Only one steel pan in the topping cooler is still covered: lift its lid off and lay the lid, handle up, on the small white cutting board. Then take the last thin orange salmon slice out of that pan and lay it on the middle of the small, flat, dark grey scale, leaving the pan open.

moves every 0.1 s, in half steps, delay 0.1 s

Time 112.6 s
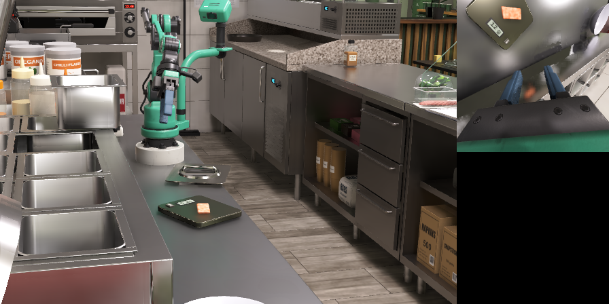C515 R460586648497579439521441422035

R479464513489530480500
R479464513489530480496
R477462514487530481500
R475462514487530479500
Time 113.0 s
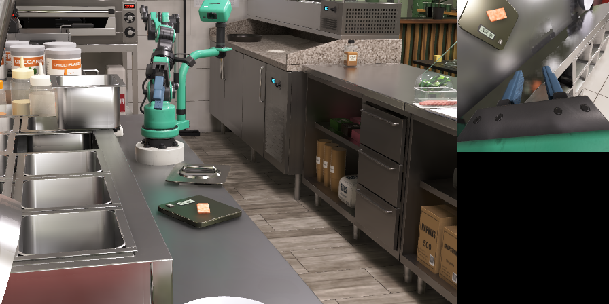C515 R456578651494575434494434425031

R477464512487530479500
R477464512487530479497
R477466512487528479500
R475468513484528478500
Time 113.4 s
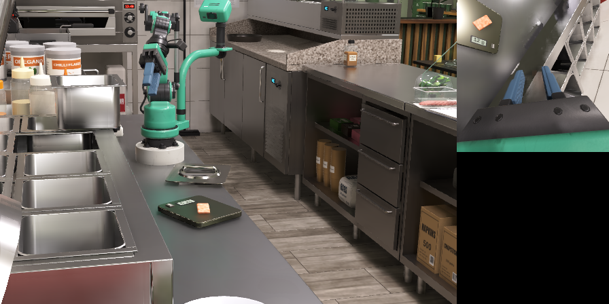C515 R451570654490569429468430436028

R475470513484526478500
R475472513484526478500
R472480511484526476500
R470486510484526476500
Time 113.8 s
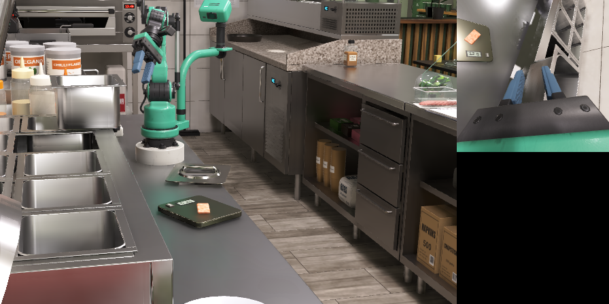C515 R445564656487563423446431452028

R467492509484524476500
R469496508484522478500
R473500507487518479500
R478500505491514484500
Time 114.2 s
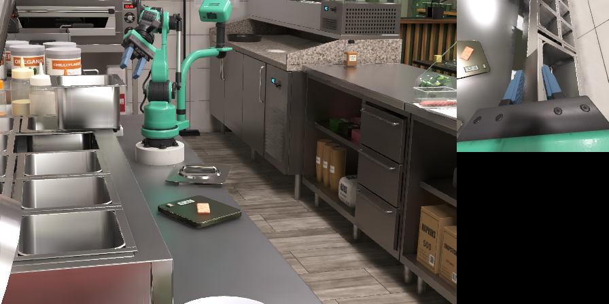C515 R439562658484556419428437471028

R484502503492510490500
R490502503496506493500
hold
hold
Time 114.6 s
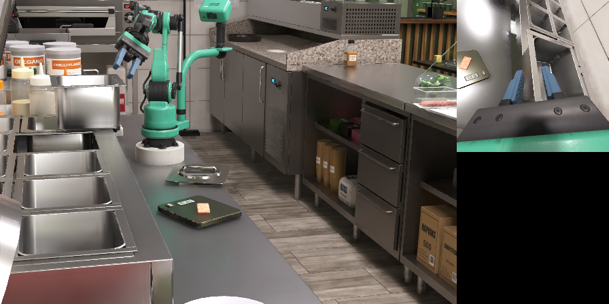C515 R436563659483553417421442479028

hold
R499504492
R497510484
R494516475
R494522468
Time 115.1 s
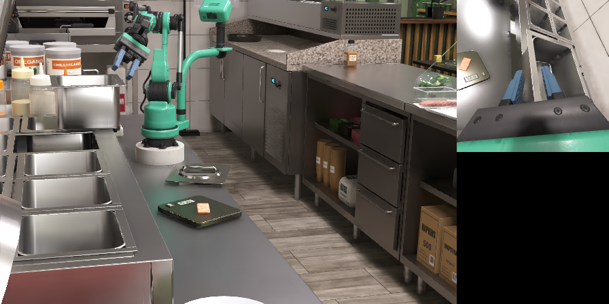C515 R435564657483554417422442479028

R494522468
R496516474
R496510480
R498506488
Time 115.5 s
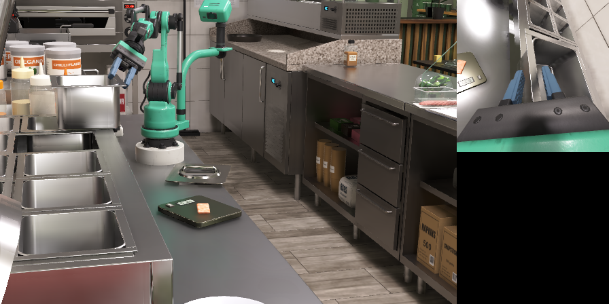C515 R434568651483554417422442479028

R499504496
hold
R500500500
R500500500500502500472
